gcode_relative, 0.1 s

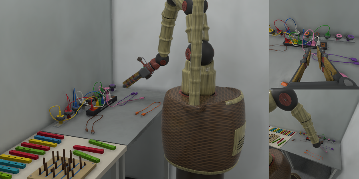R 600 -240 135, 74 27 -61, 35 -94 1, 23. Base. Camera -595 1581 734, 51 -82 -28, -85 -53 0

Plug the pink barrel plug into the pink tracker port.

G91 G1 X-0.4 Y-9.8 Z5.0 A-1.9 B3.2 C3.0 S22.8
